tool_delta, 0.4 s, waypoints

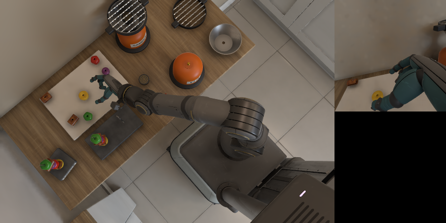R -243 970 229, -80 56 -22, -27 0 96, 44, tips 12 1 105, 12 77 106, 6 37 62. Base. Camera 1084, 0 99 16, 100 0 0

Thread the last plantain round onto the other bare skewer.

R461523536501500499499t500499500i500500500m500500500 B500501500
